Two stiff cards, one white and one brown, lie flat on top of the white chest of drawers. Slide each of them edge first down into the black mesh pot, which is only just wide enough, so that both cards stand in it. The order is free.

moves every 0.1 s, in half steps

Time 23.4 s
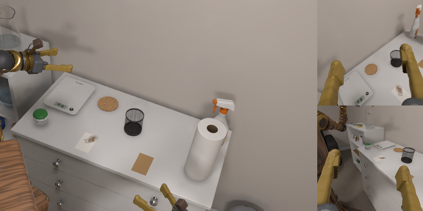C544 R528733397435507576574530561100e515678319 L446703507577529557561498420100e354744485

R494498499 L496500498
L493500507495498496500
L489504519488492489500
L479514542476484477500
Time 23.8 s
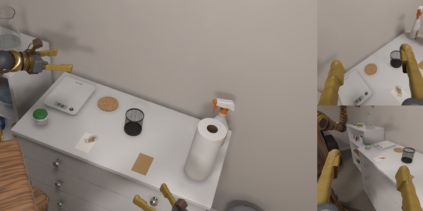C544 R528733397435507576574530560100e515678319 L445703508576529558562493422100e353745484

L470524564462474463500
L466532584450466449500
L468536594442462442500
L472536594437462438500
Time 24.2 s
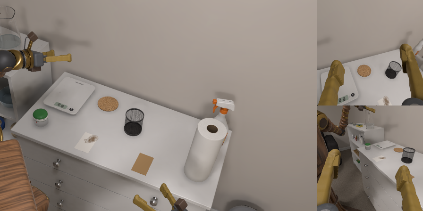C544 R528733397435507576574530560100e515678319 L441708520573526563568461438100e353754480

L479536590436462437500
L485536584436462437500e520514506
L491534579436464437500e524508511
L495530574434464435500e530504517
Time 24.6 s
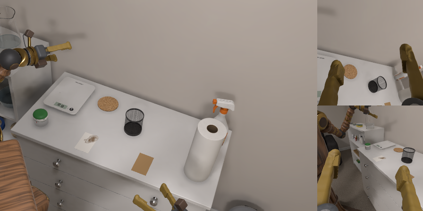C544 R528733397435507576574530560100e515678319 L439715536568525569552417479100e355759478

L499530569436464434500e537504521
L502530565436464434500e541504523
L504530562436464434500e547502525
L506528558436464434500e550500525
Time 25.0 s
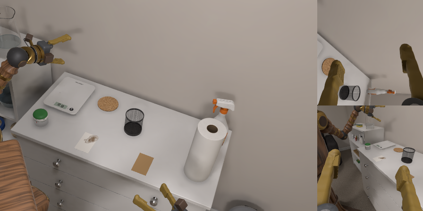C544 R528733397435507576574530560100e515678319 L440720547563527573518404520100e361763479

L510528553436464434500e555500526
L513528549436464434500e559502526
L513528546436464434500e564504525
L514526543438464433500e567504523
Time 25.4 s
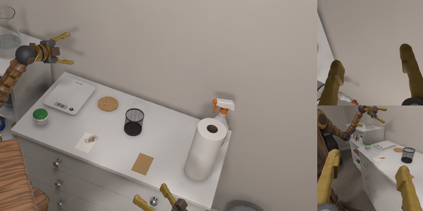C544 R528733397435507576574530560100e515677319 L442725556558531575476419553100e369765482

L516526540438464433500e571506521
L517526537438462433500e600516514
L517528534438462433500e646530506
L519528530438462433500e690532492
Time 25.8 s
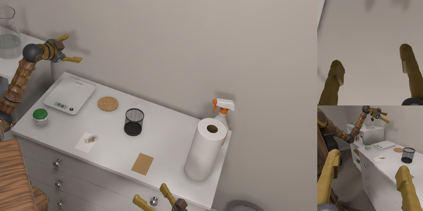C544 R528733397435507576574530560100e515677319 L445730563555536575438457566100e383769483

L523528525439462435460e717518482
R498498497 L526526522437462436460e727492473
L528528518437460436460e725462465
L528528513437460436460e715436457
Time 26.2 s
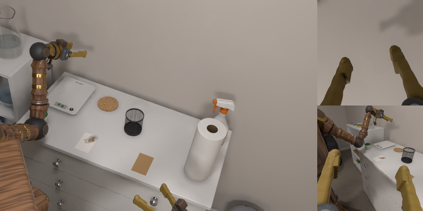C544 R528733397435507576574530560100e515678319 L449734567553542573417508556059e416770480

L528530510436460437460e697410452
L528532506436460437460e677388450
L528532503434458438467e654368451
L529534498435458440500e629356453
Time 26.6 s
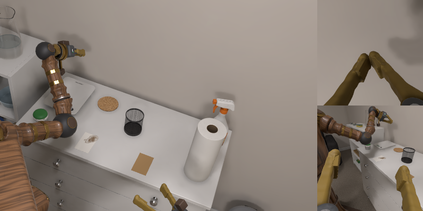C544 R528733397435507576574530560100e515678319 L453739569554547570418549530000e446754473

L529534493433458441500e603342457
L526538488434460442500e579314464
Re514528517 L525538484433460443500e550280470
L528540477433462448500e508260483
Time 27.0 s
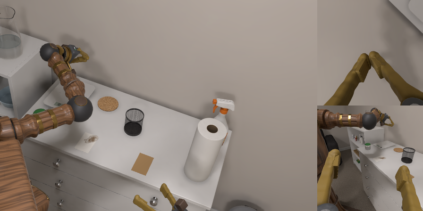C544 R528733397435507576574530560100e515677319 L457746568556553564443581483000e460724468

L532540468434464450500e457254499
L534542457433468451500e401268521
L535544447433472451500e344294546
L539546432431478452500e304344564
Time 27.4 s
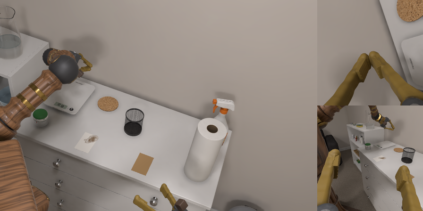C544 R528733396435507576574530561100e515678319 L462754562561558554474579445000e447683470

L540550415432484453500e285406579
L543554396437494457500e321468572
L537560384447504465500e384512560
L529566375464518473500e449536547
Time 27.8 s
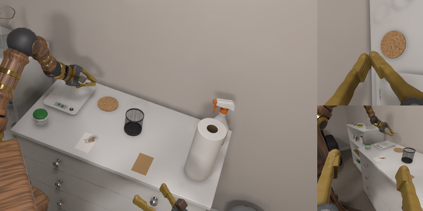C544 R528733397435507576574530561100e515678319 L469764546573557537493560420000e414670480

L519570371481532481500
L511572369500544488500
L504572369517554496500
L499570372533562500500
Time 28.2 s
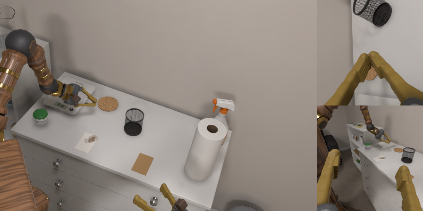C544 R528733397435507576574530560100e515677319 L473775525583552518478561424000e411675486

L496566379546568501500
L494562387554570503500
L491558397562570503500
L493552407564568504500
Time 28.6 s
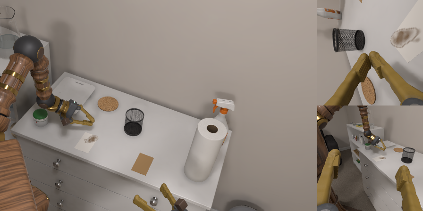C544 R528733397435507576574530560100e515677319 L472785507586551501453579461000e415682489

L492548417563566502500
L493538433556556502500
L494528449543542501500
L494516468529526500500
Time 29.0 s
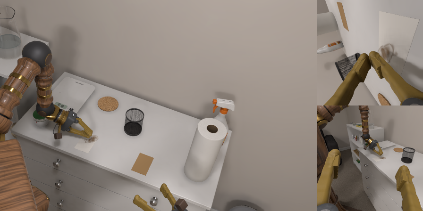C544 R528733397435507576574530560100e515677319 L472792496584553491446584501000e422687489

L496508483514514500500
L496502493
hold
hold
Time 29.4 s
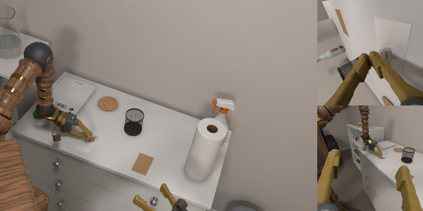C544 R528733397435507576574530560100e515677319 L472793495584554490447584507000e423688489

hold
hold
L494498499
L494496499
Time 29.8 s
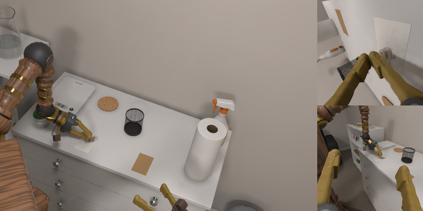C544 R528733397435507576574530560100e515677319 L472793495584554490446584507000e423688489

hold
hold
L496498498
hold
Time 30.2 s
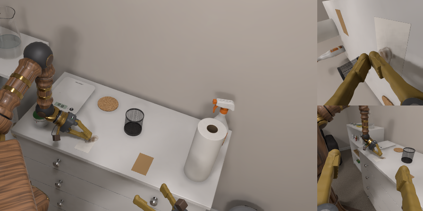C544 R528733397435507576574530560100e515677319 L471792495584554490446584507000e423687488

hold
L493508497
L491518497
L488532496500502500500
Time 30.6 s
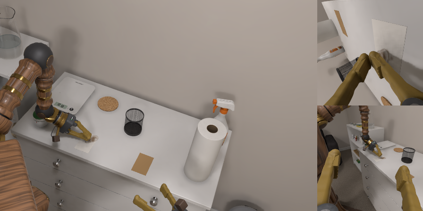C544 R528733397435507576574530560100e515677319 L471794495584554490446584507000e423688489

L489536498
L492532498
L494520494
L490510485
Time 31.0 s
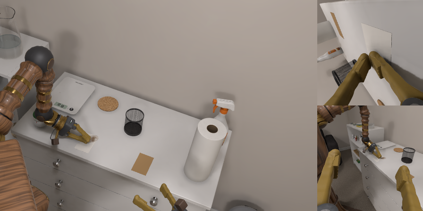C544 R528733396435507576574530560100e515677319 L470798495584553489447585508000e423693491

L485510474
L479510456
L473510444
L469510437
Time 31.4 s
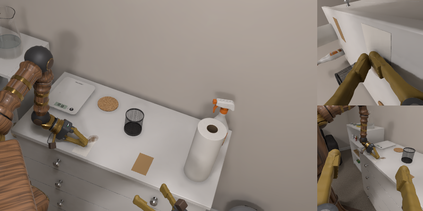C544 R528733396435507576574530561100e515678319 L468798489584553490448585508000e422693491

L468510435
L469510441
L474510452
L481506467
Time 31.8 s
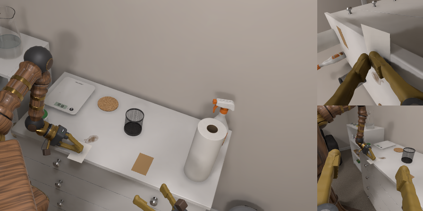C544 R528733396435507576574530561100e515678319 L464798480584553490448585508000e422694492

L488500477
L489486483498500501500
L490476480500498496500
L484470465499492484500
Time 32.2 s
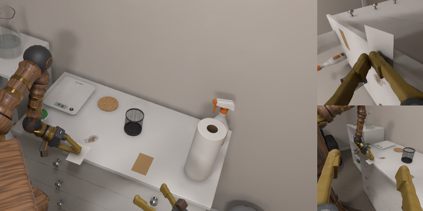C544 R528733397435507576574530561100e515678319 L463796478585552490448585507000e421693491

L478476443499488472500
L469484425499482465500
L466488422500480460500
L468490432501482464500
